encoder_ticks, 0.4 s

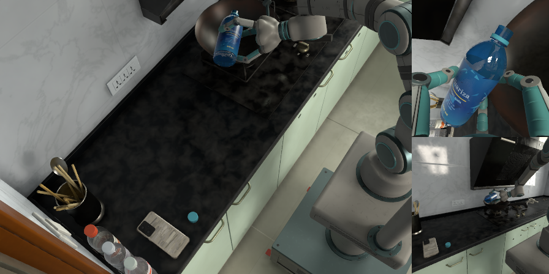R joints 30 1 36 89 93 50 55, 665 -118 1016, 85 40 -34, -28 -21 -94, 75, tips 0 -60 179, 32 25 177, -33 26 177. Camera 59 656 2047, 37 -35 -86, -80 -60 -10
2389,2055,2462,3063,3107,2621,2673,75,0,-60,179,32,25,177,-33,26,177

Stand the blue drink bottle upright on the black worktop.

2395,2070,2454,3054,3090,2638,2710,61,0,-42,176,23,14,173,-25,15,173
